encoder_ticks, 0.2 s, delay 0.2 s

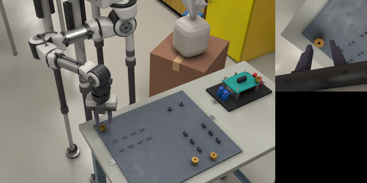R joints 113 86 -84 121 90 -97 -126, 488 -331 58, 0 0 -100, 73 68 0, 38. Torso joints 664. Base. Camera 1258 -885 1038, -54 52 -66, 70 72 0
3339,3026,1094,3427,3070,941,619,38,664,0,0,2048

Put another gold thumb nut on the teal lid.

3343,3031,1082,3421,3065,951,578,38,660,0,0,2048
